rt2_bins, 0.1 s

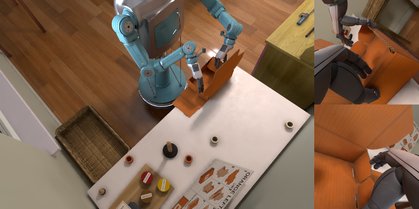R 464 -90 864, 13 -7 -99, 83 -53 14, 96, tips 16 -23 117, 21 117 117, 4 117 119. L 495 95 871, 32 -10 -94, 2 99 -10, 35, tips 15 -22 124, 21 -72 125, 4 -72 125. Base. Camera 863 -659 2021, -37 23 -90, 70 71 -11

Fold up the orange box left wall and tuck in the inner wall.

0 128 128 128 128 128 128 0 128 128 128 128 128 128 128 128 128 129 128 126 133 127 127 171 128 128 128 128 128 128 128 128 128 128 128 128
